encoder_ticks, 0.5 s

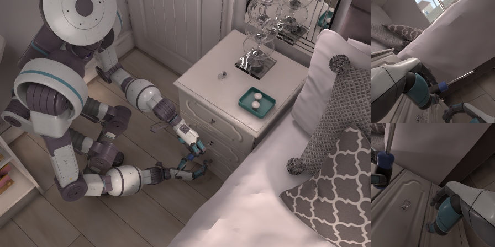R joints 36 16 -45 73 42 29 71, 586 62 271, 45 89 0, 88 -44 -18, 48, tips 21 23 153, 33 92 154, 9 92 154. L joints 28 17 -29 123 -5 -48 11, 581 6 443, 34 -9 -94, -84 42 -34, 25, tips 21 -33 153, 33 -77 154, 9 -80 154. Torso joints 195. Base. Camera 793 -895 2018, -15 55 -82, 97 23 -3
2460,2227,1534,2873,2522,2382,2855,48,21,23,153,33,92,154,9,92,154,2370,2239,1720,3450,1996,1500,2169,25,21,-33,153,33,-77,154,9,-80,154,195,0,0,2048

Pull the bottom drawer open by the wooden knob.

2461,2229,1555,2910,2507,2367,2847,48,21,23,153,33,93,155,9,92,154,2381,2238,1722,3478,1987,1491,2165,10,23,-71,138,31,-60,148,8,-62,146,143,0,0,2048
